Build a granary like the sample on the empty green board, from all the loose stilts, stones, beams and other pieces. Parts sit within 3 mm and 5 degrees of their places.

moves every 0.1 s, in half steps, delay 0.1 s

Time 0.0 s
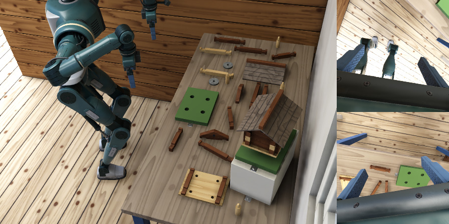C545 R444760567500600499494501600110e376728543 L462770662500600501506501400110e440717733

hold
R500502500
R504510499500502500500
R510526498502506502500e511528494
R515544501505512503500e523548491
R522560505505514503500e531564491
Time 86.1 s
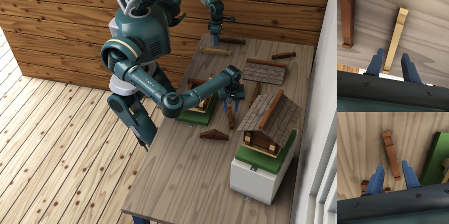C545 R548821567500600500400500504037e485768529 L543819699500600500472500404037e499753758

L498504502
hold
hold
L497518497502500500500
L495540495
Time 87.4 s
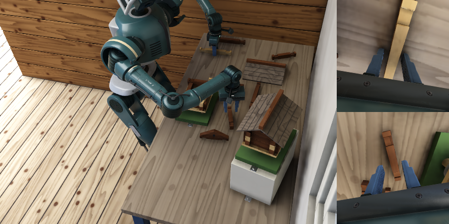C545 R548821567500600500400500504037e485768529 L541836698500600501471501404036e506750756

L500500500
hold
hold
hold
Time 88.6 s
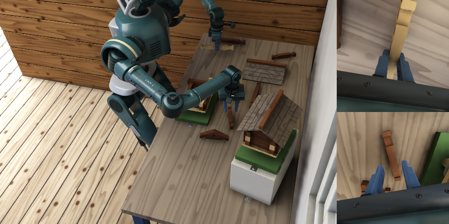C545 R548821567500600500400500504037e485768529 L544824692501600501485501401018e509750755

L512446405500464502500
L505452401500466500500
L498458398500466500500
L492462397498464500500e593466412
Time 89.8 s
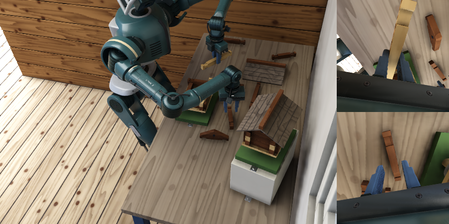C545 R548821567500600500400500504037e485768529 L536799630500600502558501419018e559734700

L435488410498464500500e502480381
L428492414500464500500e494482380
L423496421500464500500e485486385
L419502430498464500500e476488391
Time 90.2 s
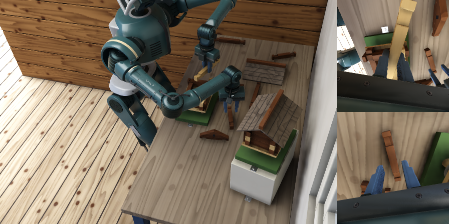C545 R548821567500600500400500504037e485768529 L523797612500600501577501436018e560729675

L412512437498464500500
L412520446498466500500
L431530464500472500500
L457534481500478500500
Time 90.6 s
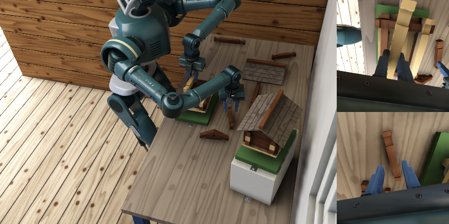C545 R548821567500600500400500504037e485768529 L505799598500600501591500458018e554728652

L480524494
R500500500 L494508499498496500500
hold
hold
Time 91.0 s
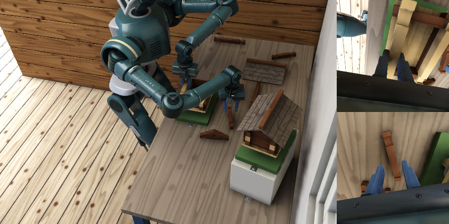C545 R548821567500600500400500504037e485768529 L499803596500600501594500467018e552730645

R500518502 L505506505
R500538502 L510512508
R498554502502500498500 L508522507502500502500
R498558502 L503528503
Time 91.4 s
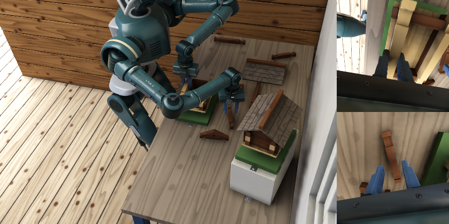C545 R548824567500600500400500504037e484769529 L500805596500600500594500467018e552731646

R500548502 L500530500500500500500
R500534502 L500526500
R500518502 L500516500
hold
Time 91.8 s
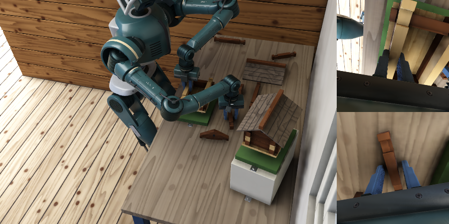C545 R548834568501600501400501504037e483774530 L500810597499600501594501467018e553734646

hold
hold
R500500500500500500464 L500500500500500500514
hold
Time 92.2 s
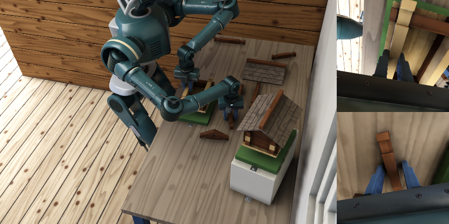C545 R548835568501600501400501504037e483774530 L500811597499600501594501467018e553734645

hold
hold
hold
hold
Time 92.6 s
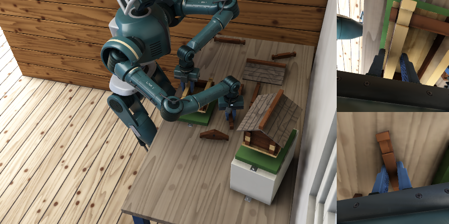C545 R548835568501600501400501504018e483774530 L500811597499600501594501467032e553734645

R500492498 L500486500
R500480498500496500500 L500464500
R500466500500490500500 L512446508500494500500
R498458500500482500500 L535440521498480498500
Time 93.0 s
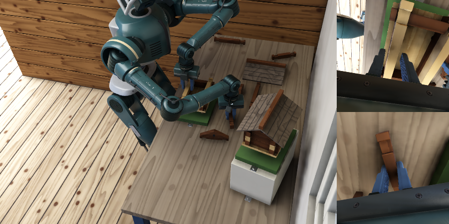C545 R548833568501600501400501502018e483774530 L500806597500600501594501467032e553733646

R498450500500478500500 L561450536495468497500
R496444501500474502500 L580470548497464497500
R494442501500472502500 L587488552498462498505
R492444500498472500500 L592498554497462497500
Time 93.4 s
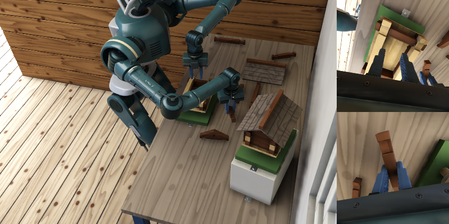C545 R548822568500600501401501485018e484769528 L514798605501600499599498489032e557727661

R488444501498472500500 L592504556497462497500e512500602
R484444503500472500500 L594508557497462497500
R482446504500472502500 L594510555497460497500
R478448503500474502500 L592510556497462495500
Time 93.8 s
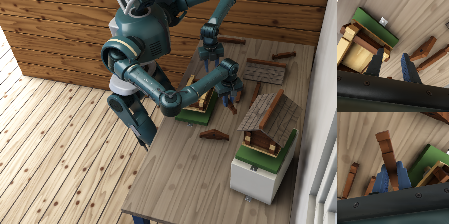C545 R545810568501600501406501465018e483763526 L533799617504600497598497517037e560728683

R472450504500472500500 L592512556497462495500
R468452505500472500500 L592514556497462497500
R462458506500472502500 L592514556497462497500e483514573
R459462507500474502500 L592514556497462497500e482512565
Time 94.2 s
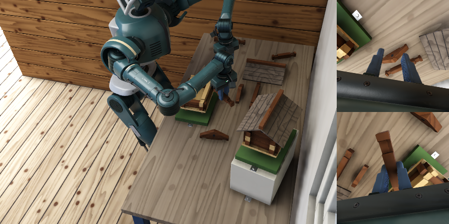C545 R539800569501600501415501447018e482758523 L552801628507600496590495544037e559732701

R453468508500472500500e479476480 L592514556497462495500e481514555
R449472509500472500500e477464478 L592516556497462495500e483516551
R447480510500472502500e475468479 L590518556497462497500e484516540
R445486510500472502500 L590518556497460497500e485516536
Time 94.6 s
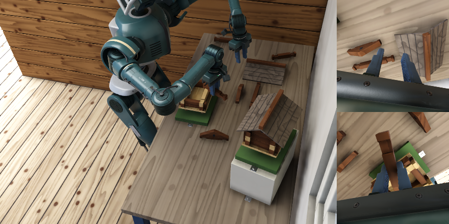C545 R529793571501600500427501431018e478753519 L571805640511599496574494567037e555735713

R443492511500472502500 L590520556497460497500e489514525
R443498511500474500500 L590520556497462495500
R443504511500472500500 L592520556497462495500
R445512510500472502500 L590520556497462495500
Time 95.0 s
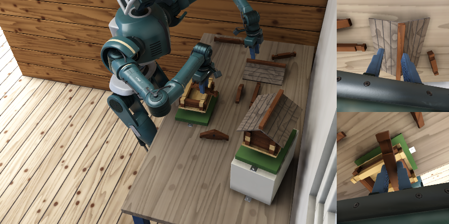C545 R517792573501600500443501418018e473751515 L590809651515599497553495585037e552738719

R449518509500472502500 L590520556495462497500
R455524508500474502500 L590520554495462497500
R464526506500478500500 L590520554497462495500
R479526505500484500500 L590522554497462495500
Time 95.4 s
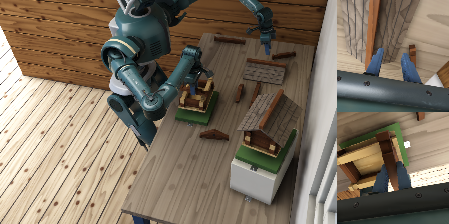C545 R507796575500600500460500408018e468753513 L608813663517599499527497596037e552741720

R490520502500490500500 L590522554497462495500e514506472
L587524552497462497500
L578522546497466497500
L561522536497472497500
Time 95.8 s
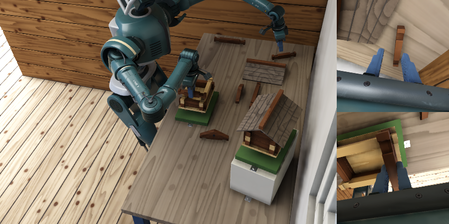C545 R505799575500600500466500406018e466755512 L627818675519598502499498600037e555743714

L540516522499482496500
L516508509
hold
hold
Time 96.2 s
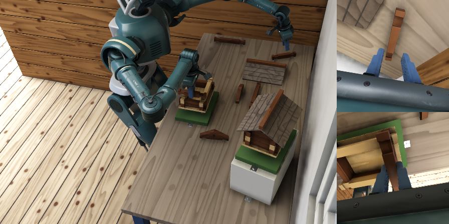C545 R505799575500600500465500406018e466755512 L633821679520598503489499599037e558746709

R500512500502500500500 L500518498498500500500
R500522498 L497540497
R500528498 L495558497
R500526500 L497560497500498500500
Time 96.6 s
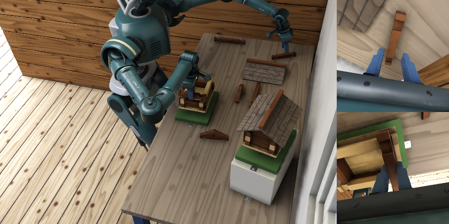C545 R505802575501600501465501406018e466756512 L633826678520598503489500599037e558748708

R500524500 L498552498
R500522500 L500536498
L500518500
hold
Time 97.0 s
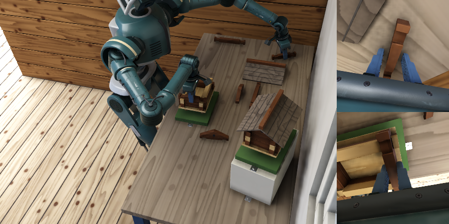C545 R505807575501600501465501406018e465759512 L633836678520598503488500599037e559753706

hold
R500502500500500500514 L500500500500500500464
hold
hold
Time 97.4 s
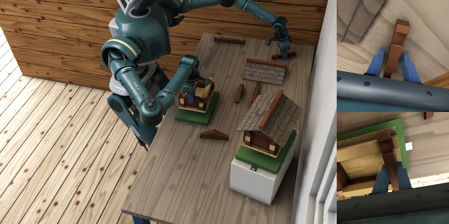C545 R505807575501600501465501406022e465759512 L633836678520598503488500599031e559754705

hold
hold
hold
R500496500 L498496500
R500480500 L498478498500502500500
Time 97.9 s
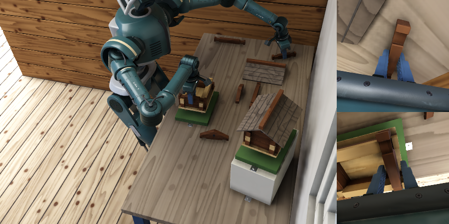C545 R505807575501600501465501406032e465759512 L633836678520598503488500599018e559754705

R502460500500498500500 L493454495500504500500
R511446504502488498500 L474434483498506500500
R522442507503476495500 L453424471498508500500
R542456513503470493500 L434430461500510502500
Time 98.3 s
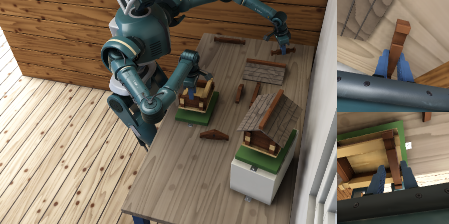C545 R507799576502600502471502404032e466756512 L629826676520598501491500600018e557749710

R557474518502468491505 L423440456500510502500
R568490522504466491500 L415450449500510502500
R568500522504466491500 L411458448500510502500e483474526
R568506522504466491500 L410464446500510502500e487474517
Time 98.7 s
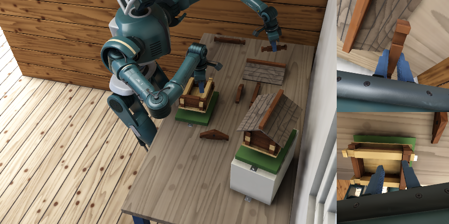C545 R518794579506600505494506400037e473753516 L613813666521598500498500600018e553742719

R568510522504466489500 L408468444500510502500
R568512522504466489500 L406472445498510502500
R566514522504468491500 L408474444498510502500
R566516522504468491500 L406476445500510502500
